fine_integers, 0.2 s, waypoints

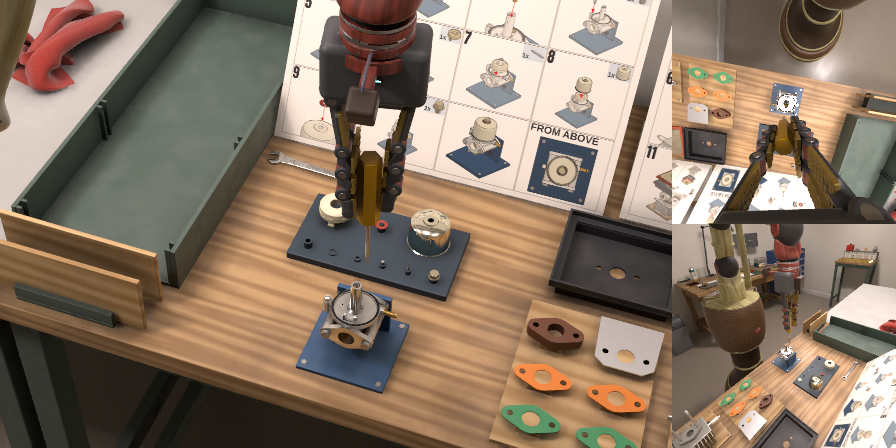R 569 -179 214, 0 -1 -100, -12 99 -1, 21. Base. Camera -183 -324 947, 68 16 -71, 25 -97 2
56898,-17887,21411,1907,-31346,95,2109,0,0,0

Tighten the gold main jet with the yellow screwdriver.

56127,-17808,21230,11225,-29339,79,1157,32,53,1
